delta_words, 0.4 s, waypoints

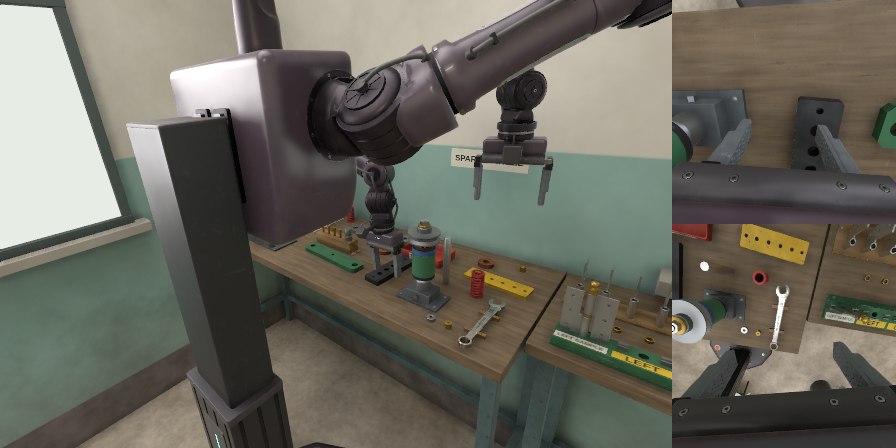R 346 243 692, 0 100 0, 87 0 -49, 110. L 112 510 884, 6 100 -7, -62 10 78, 73. Base. Camera 561, -3 37 93, 100 8 0

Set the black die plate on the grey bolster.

R tipaway 0 L right 14 up 13 away 53 tipaway 3 ccw 2 tipleft 3 B500500500
